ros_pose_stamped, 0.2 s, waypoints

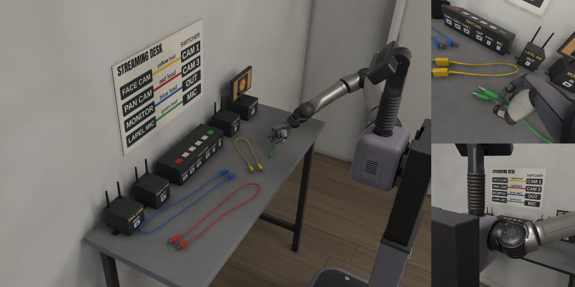R 489 -75 41, -6 44 -89, 100 2 -6, 0, tips 15 31 90, 16 46 91, 5 37 54, -8 34 49. Base. Camera -182 1466 1164, 45 -70 -56, -84 -54 0
pose: {position: {x: 0.4894, y: -0.0747, z: 0.0411}, orientation: {x: -0.686, y: -0.691, z: -0.139, w: 0.183}}
gripper: {position: 0.0000}
thumb: {thumb_x: 0.0145, thumb_y: 0.0312, thumb_z: 0.0899}
index: {index_x: 0.0158, index_y: 0.0457, index_z: 0.0913}
middle: {middle_x: 0.0051, middle_y: 0.0366, middle_z: 0.0544}
ring: {ring_x: -0.0082, ring_y: 0.0338, ring_z: 0.0486}
base: {forward: 0.0000, left: 0.0000, turn_left: 0.000}

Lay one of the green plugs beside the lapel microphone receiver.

pose: {position: {x: 0.5101, y: -0.0792, z: 0.0511}, orientation: {x: -0.767, y: -0.597, z: -0.147, w: 0.181}}
thumb: {thumb_x: 0.0148, thumb_y: 0.0363, thumb_z: 0.0876}
index: {index_x: 0.0166, index_y: 0.0409, index_z: 0.0893}
middle: {middle_x: 0.0051, middle_y: 0.0366, middle_z: 0.0534}
ring: {ring_x: -0.0081, ring_y: 0.0345, ring_z: 0.0479}
